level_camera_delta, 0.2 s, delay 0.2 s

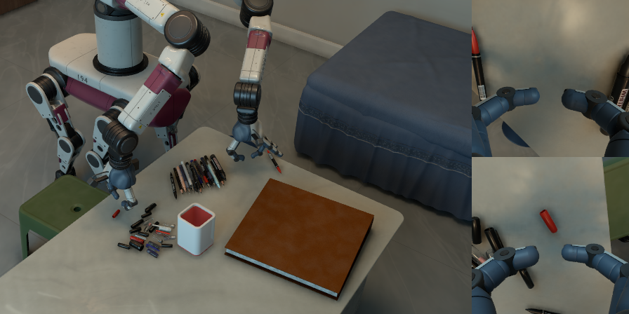R -249 1197 1320, -5 100 5, -68 -7 73, 21, tips 0 -20 129, 23 101 131, 0 18 130, -23 101 131. L 115 1197 1548, 8 100 -2, -94 7 -33, 20, tips 0 20 129, 23 -100 132, 0 -18 130, -23 -100 132. Camera 1240, 4 61 79, 100 -6 0

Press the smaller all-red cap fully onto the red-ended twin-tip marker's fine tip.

R496500498500485500499t500500500i500502498m500501500r500502498 L526500508502501501501t500500500i500496496m500500500r500496496
